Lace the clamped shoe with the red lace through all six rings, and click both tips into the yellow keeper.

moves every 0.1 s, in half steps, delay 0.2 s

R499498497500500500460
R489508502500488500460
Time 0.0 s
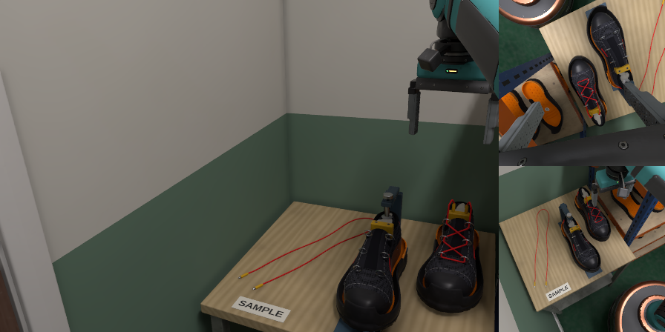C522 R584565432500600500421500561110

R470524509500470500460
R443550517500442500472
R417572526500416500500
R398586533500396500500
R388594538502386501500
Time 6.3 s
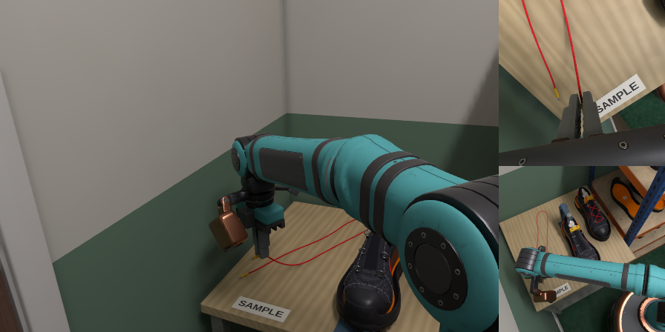C522 R500634459500600500558500419005

R561450474506600509500
R573472470507618512500
R577480468507624512500
R577482468507626512500
R576482469507628512500
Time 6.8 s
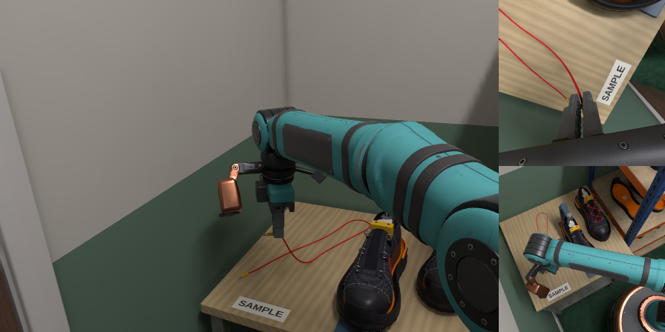C522 R511621454496600505500505400005

R579480469507628512500
R581480470508628510500
R579482469506628509500
R576482469506624509500
R567484473504606508500
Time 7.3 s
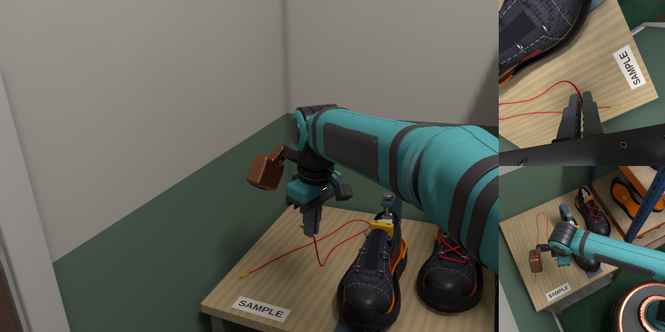C522 R528618448496599513419504441005

R553486478504584508500
R533492486502552504500
R517494492502526501500
hold
hold
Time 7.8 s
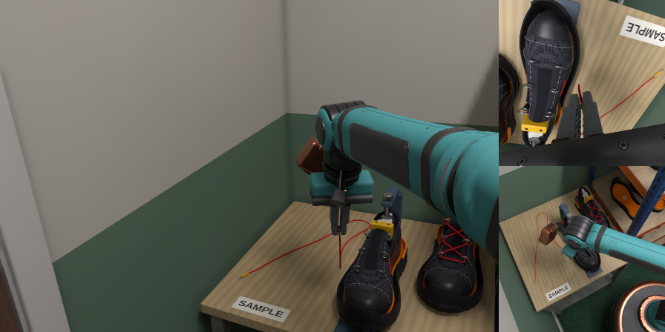C522 R540616444500598517400500503005

R499498497
hold
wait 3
R502504472500508500500
R504510445500520500500
R508520406500532500500
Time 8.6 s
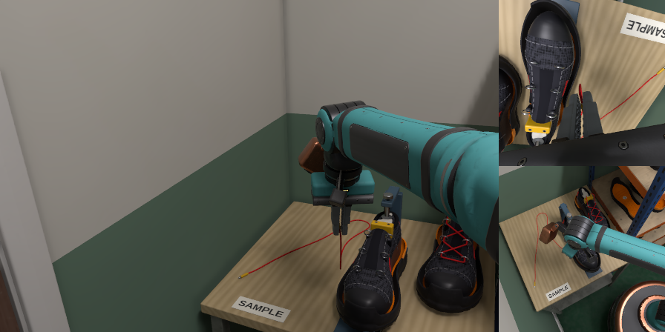C522 R540616444501598517400500505005

R514528386500542500500
R531544393500546500500
R546556418500546500500
R557564454500540500500
R554562484500530500500
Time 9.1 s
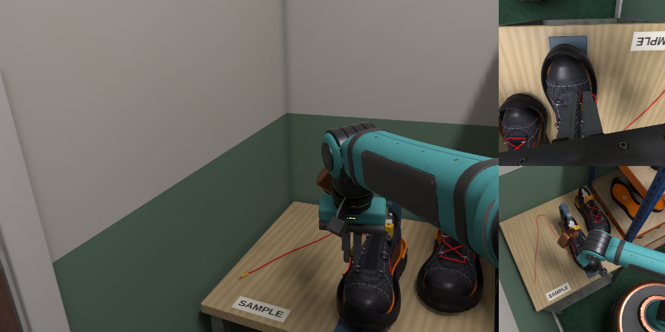C522 R543622425505598517405500531005

R544554503498518499500
R527542513
R514526512
R506512506501502498500
hold
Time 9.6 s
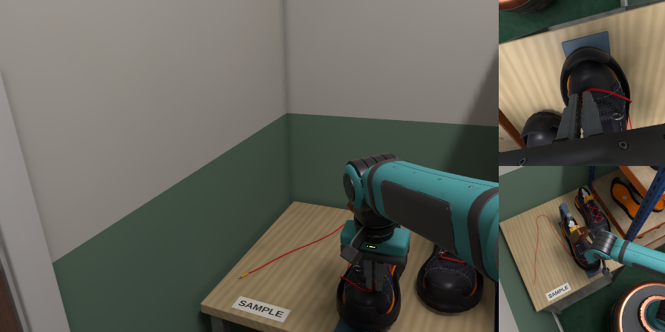C522 R553634423508599515411500547005

hold
hold
R506496506507498497500
R510496514512498496500
R513496521517496492500
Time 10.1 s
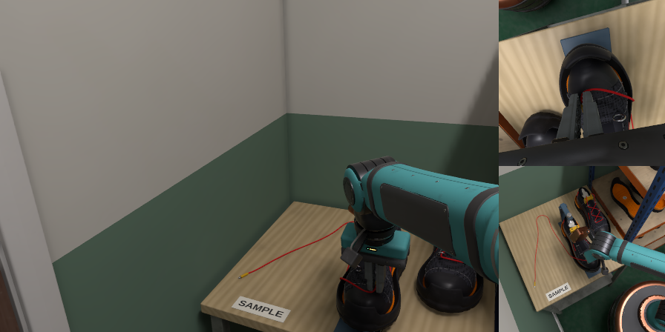C522 R553635424509598515412500547005

R513496523518494491500
R513494523516492491500
R513494521513492495500
R508494513509494497500
hold
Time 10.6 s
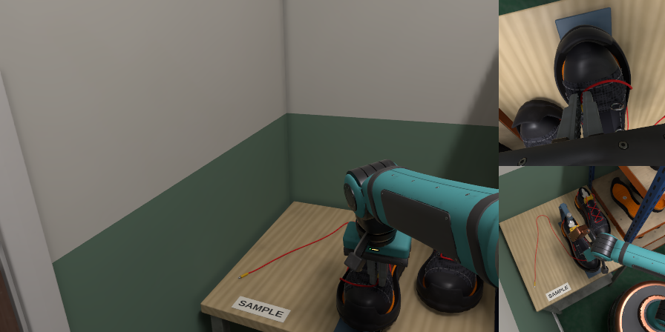C522 R556635429513596527410500544005

hold
R501496498501498498510
R501496498500500500507
hold
R500496500500500500500
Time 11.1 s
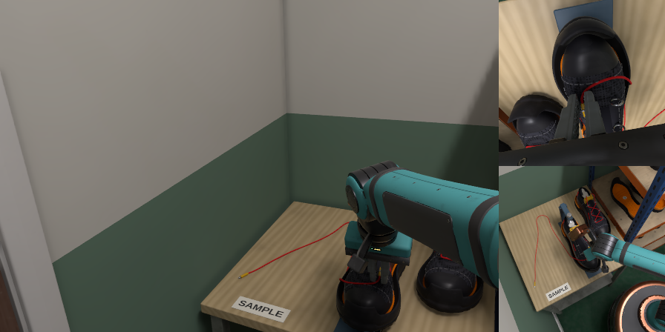C522 R556635430513595530409500541014

R501496498
R499488494
R498478492
R496468488
R495466489
R502470504503504499500
